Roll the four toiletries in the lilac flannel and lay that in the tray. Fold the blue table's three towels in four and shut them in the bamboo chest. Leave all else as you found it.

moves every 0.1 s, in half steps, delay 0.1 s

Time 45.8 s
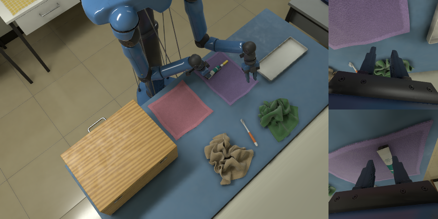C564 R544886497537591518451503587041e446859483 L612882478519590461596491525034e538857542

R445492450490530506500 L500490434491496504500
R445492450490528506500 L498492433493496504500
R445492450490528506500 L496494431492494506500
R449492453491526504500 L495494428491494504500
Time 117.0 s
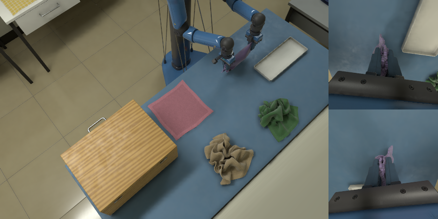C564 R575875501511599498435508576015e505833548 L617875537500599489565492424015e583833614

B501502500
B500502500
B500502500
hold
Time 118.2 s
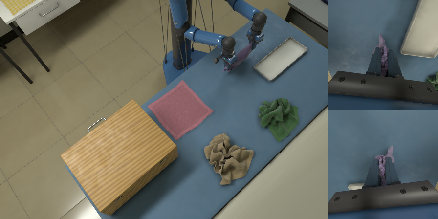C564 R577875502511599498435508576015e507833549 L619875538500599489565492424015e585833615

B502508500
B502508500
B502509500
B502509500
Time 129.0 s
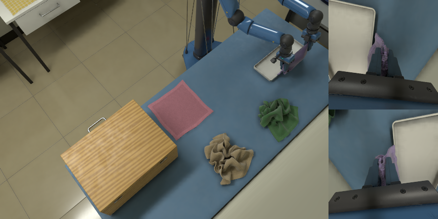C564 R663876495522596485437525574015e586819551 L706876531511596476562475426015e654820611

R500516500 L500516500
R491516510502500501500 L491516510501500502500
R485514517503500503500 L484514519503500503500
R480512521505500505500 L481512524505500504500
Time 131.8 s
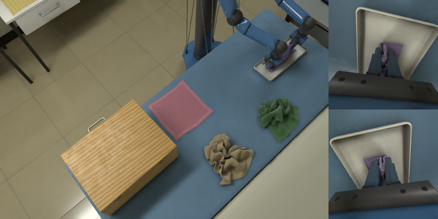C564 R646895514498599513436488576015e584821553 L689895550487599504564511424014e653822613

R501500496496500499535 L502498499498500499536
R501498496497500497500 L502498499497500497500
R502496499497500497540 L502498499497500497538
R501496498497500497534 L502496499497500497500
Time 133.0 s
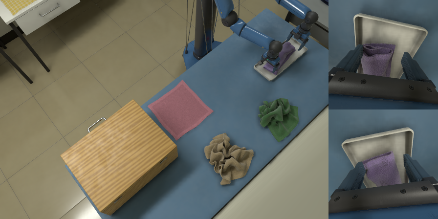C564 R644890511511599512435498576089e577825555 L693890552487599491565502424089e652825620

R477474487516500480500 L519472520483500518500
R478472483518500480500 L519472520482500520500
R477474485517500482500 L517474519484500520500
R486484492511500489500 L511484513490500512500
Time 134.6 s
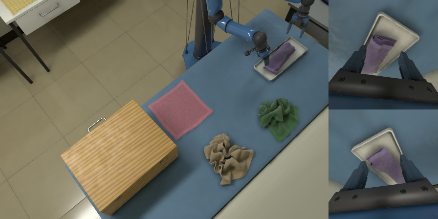C564 R634875514532595502467510594074e559832568 L689875561493595469588490453074e640832638

R482486526491528502496 L473484515501472490495
R477488529496530499500 L468486518499470496500
R476490533501532496496 L463492521496468501496
R474494534502532492500 L460496524495468505500
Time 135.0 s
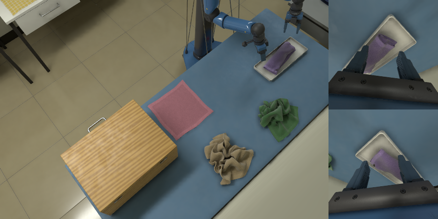C564 R630872519530595489489515598066e552834576 L683872564507595469595484473066e632834645

R471496536504532493496 L460496526494468507496
R469496537504532493500 L457494528493468504500
R469496537504532493495 L457496528493468504496
R469496537504532495500 L458496526493468504500
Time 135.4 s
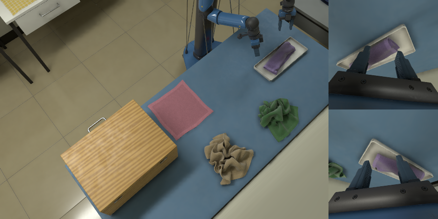C564 R624871527531593483514513598058e543834583 L674871570512594467599487498058e625834655

R469496537502532494496 L458496526495468505495
R470496535502532492500 L459496528495468505500
R470496535504532493496 L459496528493466504496
R469496537504532493500 L460496526493466504500
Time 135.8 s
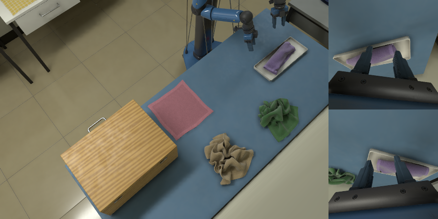C564 R617870535531592477539510592049e532833589 L665870576517592466597491523049e620833666

R469496537504534493496 L457496528495468505496
R469496537504534493500 L457496528495468505500
R469496537504532493495 L459496528493468504496
R469496537504532493500 L459496528493468504500
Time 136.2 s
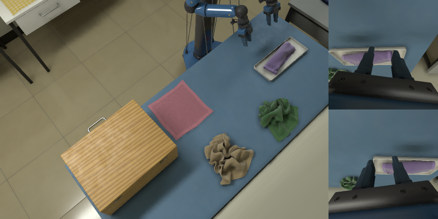C564 R610869544530591472561504579041e521830592 L656869582523591467588495547041e620830677

R472496534504530495500 L461496527495470505500
R482498520501518496500 L477498516497480503500
R494500507501506498500
hold
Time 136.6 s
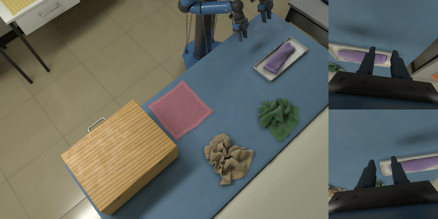C564 R605868550528590468576500565036e512827590 L648868588528590468576499565037e624828685

L501500498
hold
B500498500
B499495500
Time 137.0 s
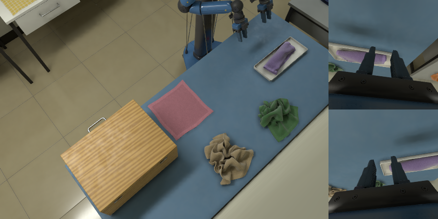C564 R605868550528591468576500565036e512827590 L649868588528591468576500565037e624828685

B499490500
B498486500
B498482500
B498479499
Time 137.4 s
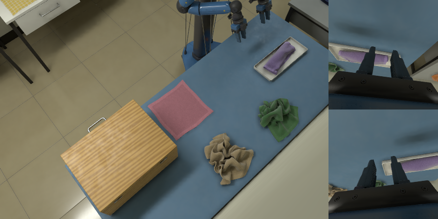C564 R602868549528591468576500565036e509827588 L646868586527591468576500565037e621828683

B497475499
B497472500
B496469500
B496466499
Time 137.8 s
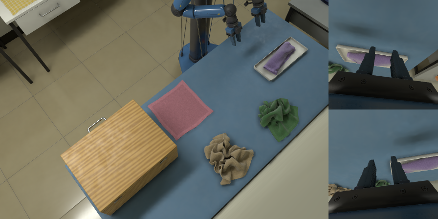C564 R593868542528591468576500565036e500827582 L636868580527591468576500565037e612828677

B495462499
B495459500
B495457500
B495455499
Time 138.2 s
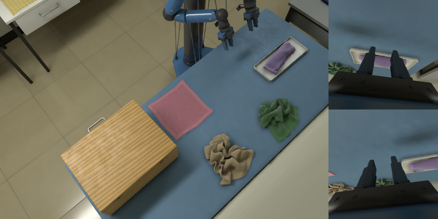C564 R579868533528591468576500565036e486827573 L623868570527591468576500565037e598828668

B495452499
B494450499
B494449499
B494448499
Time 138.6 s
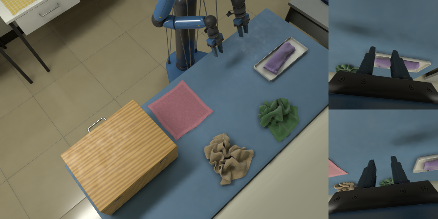C564 R561868521527591468576500565036e468827562 L605868558527591468577500564037e581828656

B494446499
B493445499
B493445500
B494444500
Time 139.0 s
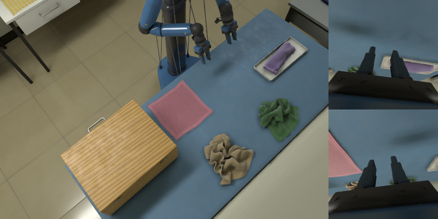C564 R541868508527591468577500564036e448827549 L585868545527591468577500564037e561828642

B494444499
B493444499
B493445499
B494446499
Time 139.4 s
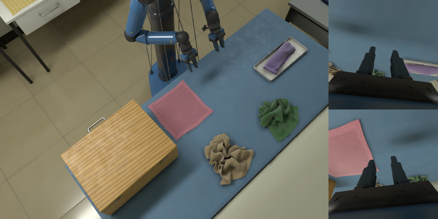C564 R520868494527591468577500564036e428827535 L564868531527591468577500564037e541828628

B494447499
B494448499
B494450499
B494452499
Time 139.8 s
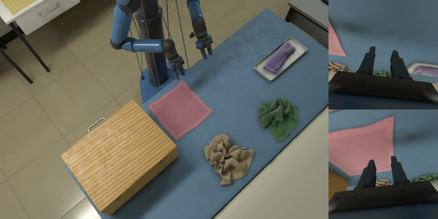C564 R500868481527591468577500564036e408827522 L544868518527591468577500564037e521828615

B494453500
B495456500
B495459499
B496462499
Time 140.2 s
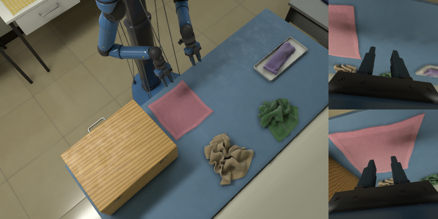C564 R482868469527591468577500564036e390827511 L526868506527591468577500564037e503828604

B496464500
B496467500
B496471499
B497474499
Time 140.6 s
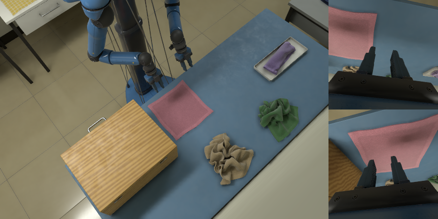C564 R468868461527591468577500564036e376827502 L513868497527591468577500564037e490828595

B498478500
B498481500
B498485500
B499489500
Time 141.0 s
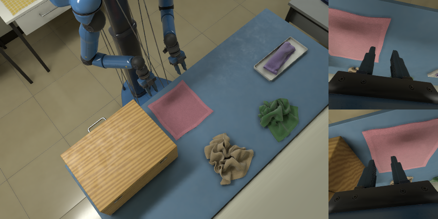C564 R459868455527591467577500564036e368827497 L504868491527591468577499563037e482828589

B499493500
hold
hold
hold
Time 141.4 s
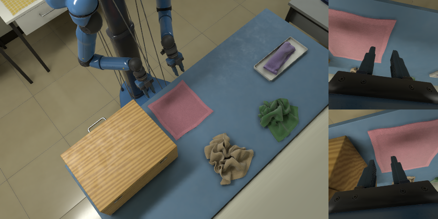C564 R456868453527591467577500564036e365827495 L501868489527591468577499563037e479828587

hold
hold
hold
R521510470501500502500 L521510470501500502500
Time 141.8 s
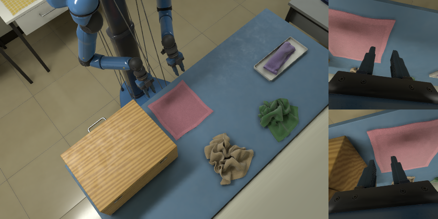C564 R457868453527591467577500564036e365827495 L502868490527591467577500563037e479828588

R545522442505500504500 L544522439505500504500
R555528430507500504500 L555528428507498504500
R557526429505500505500 L555528428505498505500
R555526430505500505500 L553526430505500505500
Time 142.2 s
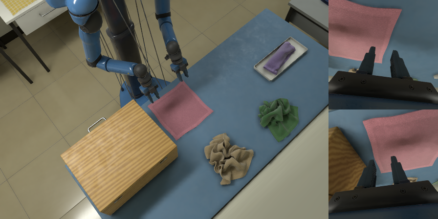C564 R464872443525592470577499564036e378832495 L509872480525592470577499564037e477832574

R552524433505498505500 L550524431505500504500
R549524435505498504500 L550522433505500504500
R549524435505500504500 L550522431505500504500
R552524433505500505500 L550524431505500505500
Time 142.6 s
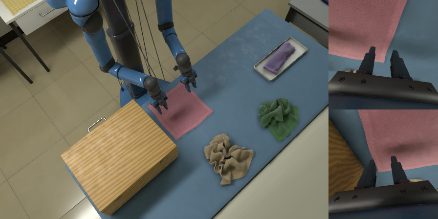C564 R476878428522594474576500564036e397834486 L520878464522594474577500564037e482834554

R554524432505500505500 L550526431505498505500
R552524431505500504500 L553526430505498504500
R551524435505500504500 L550524431505500504500
R548526441505500504500 L546524438505500505500
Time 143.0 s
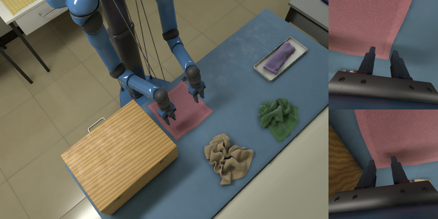C564 R487884413518596478577500564036e413832474 L531884448518596479576500565037e490832534

R542528445503500503500 L542526445
R536530454501498502500 L536530454501500502500
R529532464 L529534464
R521534477500500500500 L520534474
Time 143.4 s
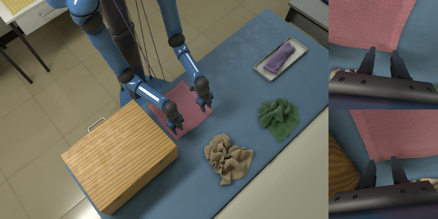C564 R497891400516597482576500565036e426827462 L541891435515597482576500564037e498826518

R514532485 L513530483
R509524490 L509524490
R504518493 L504518495
R501512496 L501514498
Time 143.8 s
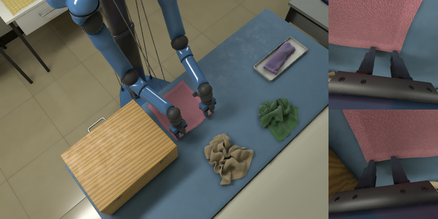C564 R501898396515597482576500565036e432823457 L544898431515597482576500565037e502822512

R500510500 L500510500
hold
hold
L500506500
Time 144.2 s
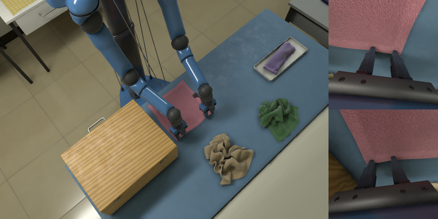C564 R501899396516597481576500565036e433823456 L545899430515597481576500564037e502821511

hold
R499506502500500500492 L499504502500500500490
L498504499500500500490
L498506499502500501490
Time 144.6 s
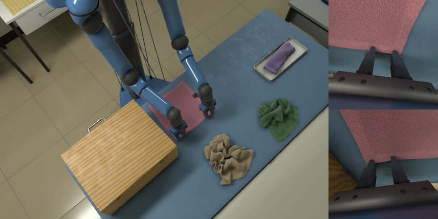C564 R501899396516597481576500565036e432823456 L545899430516597481576500564037e502821511

R499506502500500500490
R499506502500500500495 L499504502500500500496
R501506502502500501504 L498504499
R503506505502500501497 L497506497500500500490
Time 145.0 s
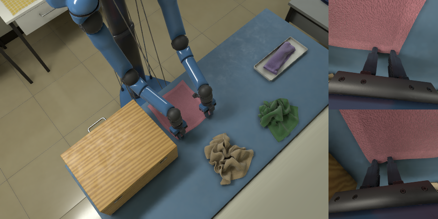C564 R501899396516597481576500565021e432823456 L544899430516597481576500564027e502821511

R505506505 L495504496
R505506505499500502490 L495504496502500501493
R506506508500500500490 L495506496
R506506508500500500490 L495504496500500500494
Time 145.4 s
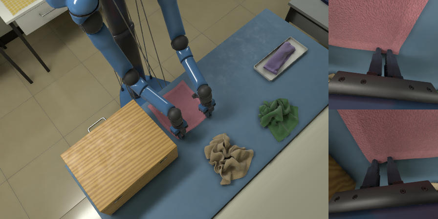C564 R502899396516597481576500565021e433822456 L544899429516597481577500564012e502820510

R504506507502500501494 L493504496500500500494
R505506505502500501494 L495504496500500500495
R503508505 L497504497
L497504497
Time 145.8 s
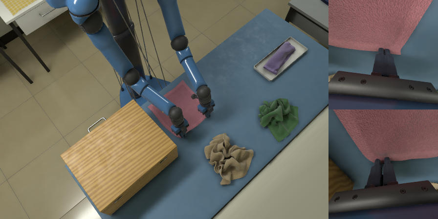C564 R503899397516597481576500565009e434822457 L542899429516597481576500564003e502820509

hold
R499508502
hold
hold
R499506502 L500494500
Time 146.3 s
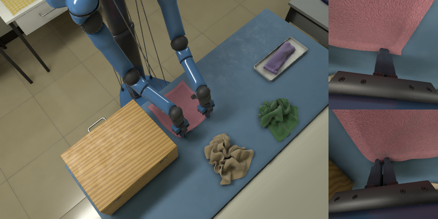C564 R504899398516597481576500565009e434822457 L542899428516597481577500564000e502820509

R499502502 L501486502500500500527
R498500501 L512490510499500502500
R498500499 L522496518496500505540
R498498499 L526498526494498507540
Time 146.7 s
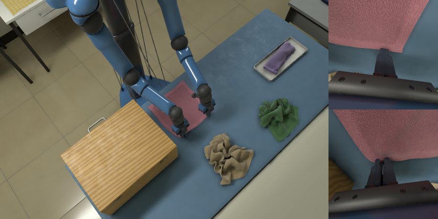C564 R503899398516597482576500565008e434823457 L544897430515597481577501564000e501821511

R500494500 L524498525495500505540
R500494500 L515500514498500501539
R498494499
L500500500
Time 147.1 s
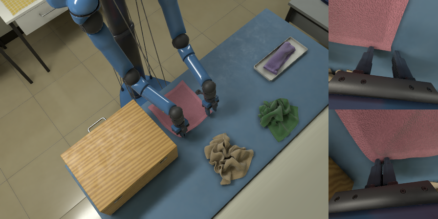C564 R504898398516597482576500565008e434823457 L548897434512597478576505565051e503823515

hold
R500500500
hold
hold
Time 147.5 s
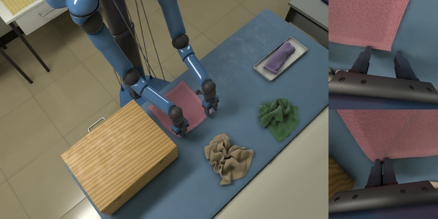C564 R503897397516597482576500565008e433823457 L548897434512597478576505565054e503823515

hold
hold
R499500502
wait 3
L493504496
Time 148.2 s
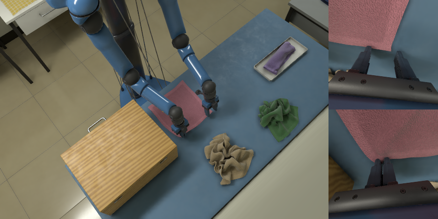C564 R503897398516597482576500565008e433823457 L548897434512597478576505565054e503823515

L490510493
L493510496
L498506499
L500506500
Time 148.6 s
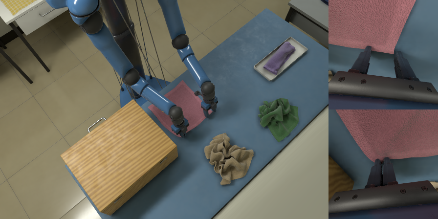C564 R503898398516597482576500565008e433823457 L547899433512597478576505565054e503822514

L500506500
hold
hold
hold
L500504500502500501494
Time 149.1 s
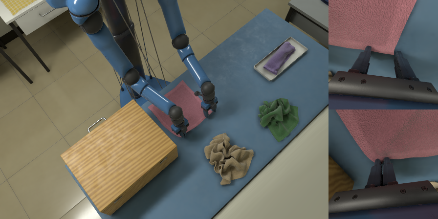C564 R503897398516597482576500565008e433823457 L547900433512597478576505565054e503822514

hold
L498502499
hold
L500504500500500500500
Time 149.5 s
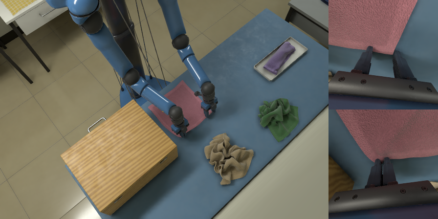C564 R503897398516597482576500565008e433823457 L546900432512597478576505565048e503822513

hold
L500502500500500500497
L498502499
L496504499500500500495
L496504499
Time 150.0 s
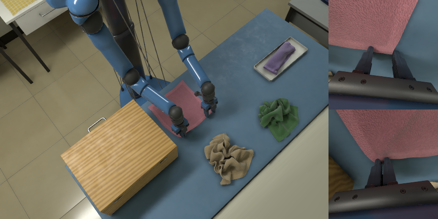C564 R503897398516597482576500565008e433823457 L546900432512597478576505565045e503822513

L496502499500500500497
L495504496
L495504496502500499495
hold
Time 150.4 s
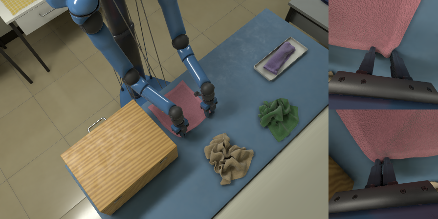C564 R503897398516597482576500565008e433823457 L546900432512597478576506565037e503822513

L496504499500500500496
L495504496
L497504497500500500496
L496504499
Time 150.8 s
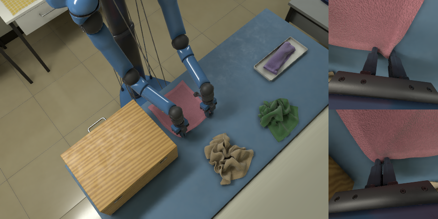C564 R503897398516597482576500565008e433823457 L545899431512597478576505565028e503822513

L496504499500500500496
L495504496
L495504496502500501496
hold
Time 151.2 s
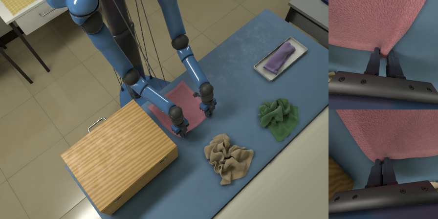C564 R503897398516597482576500565008e433823457 L544899431512597478576506565019e502822512

L496504499500500500495
L495504496
L497504497500500500494
L496504499500500500494
